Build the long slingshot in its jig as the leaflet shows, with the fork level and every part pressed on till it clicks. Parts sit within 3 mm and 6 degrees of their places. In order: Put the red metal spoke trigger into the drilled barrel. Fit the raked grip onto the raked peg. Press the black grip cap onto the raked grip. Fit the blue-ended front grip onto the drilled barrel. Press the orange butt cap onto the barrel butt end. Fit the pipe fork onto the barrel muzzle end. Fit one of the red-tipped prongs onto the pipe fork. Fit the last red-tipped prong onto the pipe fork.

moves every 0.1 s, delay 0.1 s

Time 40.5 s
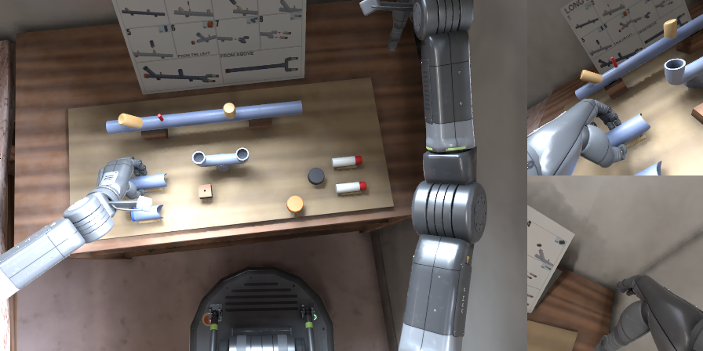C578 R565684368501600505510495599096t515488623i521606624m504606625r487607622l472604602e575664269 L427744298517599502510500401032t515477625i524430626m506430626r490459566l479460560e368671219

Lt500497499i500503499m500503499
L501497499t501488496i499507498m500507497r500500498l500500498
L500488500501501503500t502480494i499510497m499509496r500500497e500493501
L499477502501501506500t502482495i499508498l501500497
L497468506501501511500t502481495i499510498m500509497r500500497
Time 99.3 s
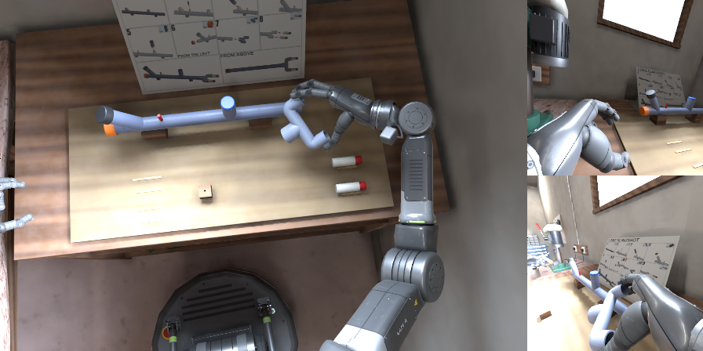C578 R528719327428566478448470580096t516480619i521615619m504618620r488609621l472606601e572706243 L368725283574557536518534408057t515489624i524417626m507417625r490460566l479461559e337699167

R529518509487512510500
R528517509487511510500t499504501i498496502m503493502
R528518509487511510500
R527517509487512510500
R521517513488512510500t499503501
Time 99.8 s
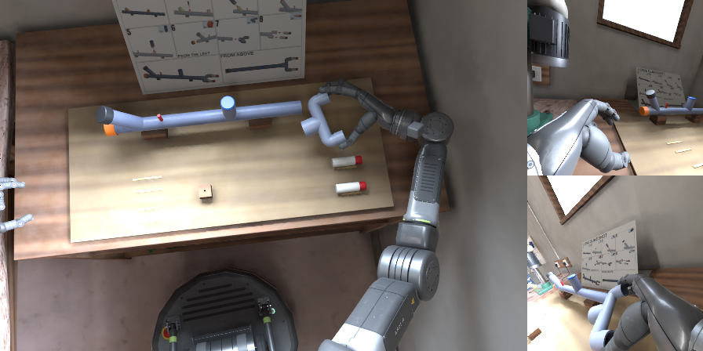C578 R540726331415548481468481593096t516480618i521615619m504618620r488609621l472606601e571707244 L368725283574557536518534408057t515489624i524417626m507417625r490460566l479461559e337699167

R511516520488512510500
R500513525489510509500i497496501
R493510525491508507500t499503501
R492505518494505504500i497497501
R494502508
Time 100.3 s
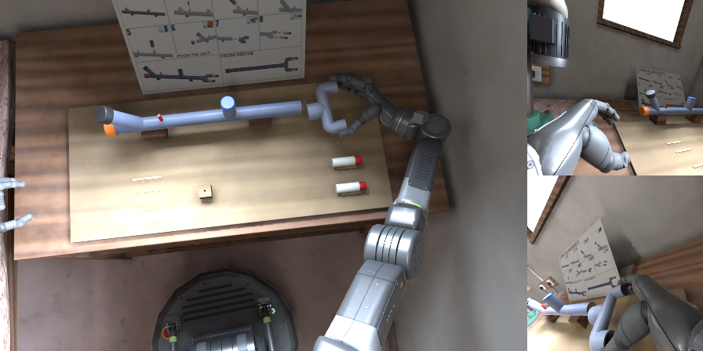C578 R544733341405530490488496599096t516479618i521615619m504618620r488609621l472606601e563702254 L368725283574557536518533408057t515489624i524417626m507417625r490460566l479461559e337699167

Rt499504502i498496502m502492502
Rt499504501m502493501
L500499499
R500499500500501501500t499503501i498497501
R498499499499503506500t499503501
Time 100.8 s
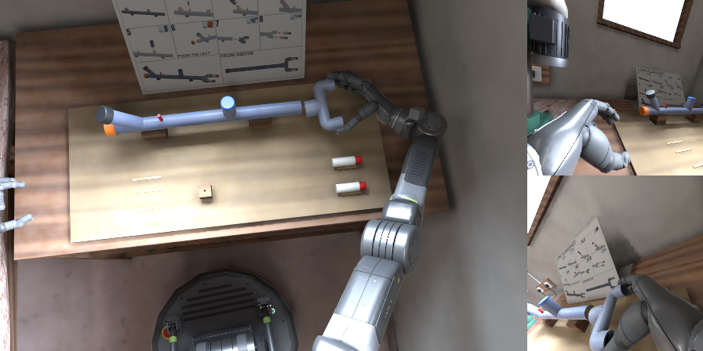C578 R543734343405529490489498599096t515479618i521615619m504618620r488609621l472606601e561701257 L368725283574557536518534408057t515489624i524417626m507417625r490460566l479461559e337699167

R497499498499505511500t499504501m503492502
R497499497499504509500
R497498498t499505502
R494498499t499506502i497495501
R491499498t499507503i497495502
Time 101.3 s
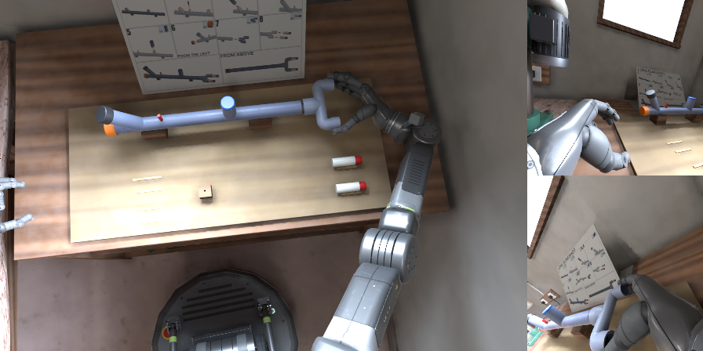C578 R542733342402519495494498600096t515479618i521615619m504618620r488609621l472606601e561706253 L368725283574557536518534408057t515489624i524417626m507417625r490460566l479461559e337699167

hold
R497499499m502491503
Rt500507502m502493502
Rt500506501i498496501
Rt500504501i498497501
R500499499t499503501m503493502
R499499499t499505502i498495502m503491503
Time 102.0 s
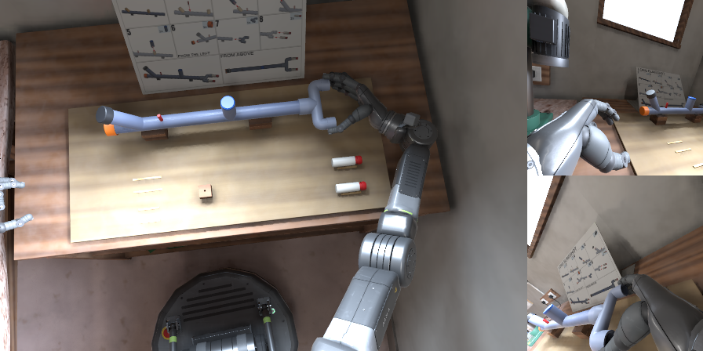C578 R539733342402519495494498600096t516480618i521615619m504618620r488609621l472606601e561709251 L368725283574557536518534408057t515489624i524417626m507417625r490460566l479461559e337699167

R495499499t499507502
R491499498e503505493
R489499498t499505502m503492502e503506492
R490499498
R490499498500500501500i497496502m503492502
